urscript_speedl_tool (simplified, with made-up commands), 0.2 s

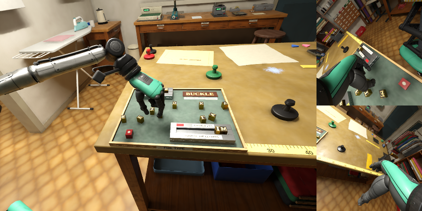R 528 57 41, 0 100 0, 43 0 90, 96, tips 15 -12 123, 21 106 124, 4 106 125, -13 107 122, -28 104 102. L -42 330 375, 2 100 1, -92 1 40, 16, tips 15 -26 124, 15 -69 125, 7 -43 74, -10 -40 66, -21 -39 59. Base. Head 26 31. Camera 399, -4 62 78, 100 7 0

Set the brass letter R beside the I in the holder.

right: speedl(in_tool([0.000, 0.000, 0.000, 0.00, 0.00, 0.00]), a=5)
right: rq_move(0)
right: set_thumb([0.000, 0.000, 0.000])
right: set_index([0.000, 0.000, 0.000])
right: set_middle([0.000, 0.000, 0.000])
right: set_ring([0.000, 0.000, 0.000])
right: set_little([0.000, 0.000, 0.000])
left: speedl(in_tool([0.037, 0.199, 0.001, -0.02, 0.01, 1.64]), a=5)
left: rq_move(214)
left: set_thumb([0.000, 0.000, 0.000])
left: set_index([0.000, 0.000, 0.000])
left: set_middle([0.000, 0.000, 0.000])
left: set_ring([0.000, 0.000, 0.000])
left: set_little([0.000, 0.000, 0.000])
set_base([0.000, 0.000, 0.00])
set_head([0.00, 0.00])
